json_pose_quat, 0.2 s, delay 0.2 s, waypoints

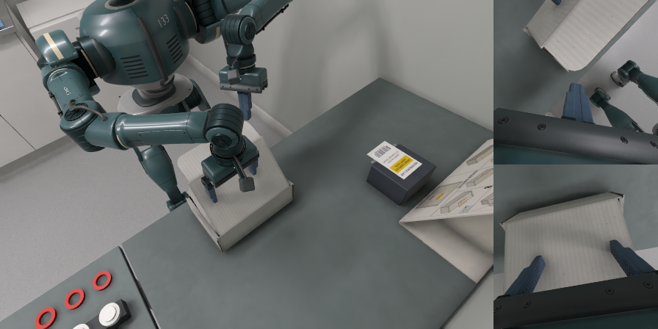R 556 -42 160, -15 1 -99, 3 -100 -1, 106. L 425 100 202, 18 -17 -97, -86 -51 -7, 0. Base. Camera 930 -199 701, -56 30 -77, 59 80 -11
{"right": {"position": [0.556, -0.042, 0.160], "rotation": [0.004, -0.997, -0.015, 0.074], "gripper": 0.106}, "left": {"position": [0.425, 0.100, 0.202], "rotation": [0.028, 0.862, -0.493, 0.119], "gripper": 0.000}, "base": [0.000, 0.000, 0.000]}

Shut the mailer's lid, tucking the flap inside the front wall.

{"right": {"position": [0.556, -0.042, 0.159], "rotation": [0.002, -0.998, -0.015, 0.068]}, "left": {"position": [0.420, 0.036, 0.207], "rotation": [0.037, 0.744, -0.668, -0.002]}, "base": [0.001, 0.000, 0.000]}
